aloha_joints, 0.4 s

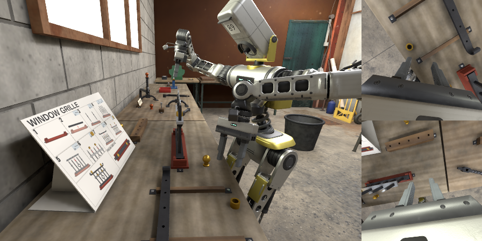R joints 129 75 -88 120 -70 115 -112, 324 -331 323, 19 -7 -98, -35 -94 0, 38. L joints 117 70 -120 130 -104 79 -94, 388 293 119, 27 13 -96, 43 -90 0, 52. Torso joints 416. Base. Camera 729 725 408, -37 -88 -30, -92 38 1
[2.037, 1.213, -2.098, 2.261, -1.807, 1.372, -1.644, 0.47, 2.258, 1.316, -1.530, 2.097, -1.230, 2.001, -1.951, 0.34, 0.416, 0.000, 0.000, 0.000]

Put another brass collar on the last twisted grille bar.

[1.943, 1.288, -2.145, 2.170, -1.918, 1.334, -1.545, 0.47, 2.258, 1.316, -1.531, 2.097, -1.231, 2.001, -1.952, 0.34, 0.416, 0.000, 0.000, 0.000]
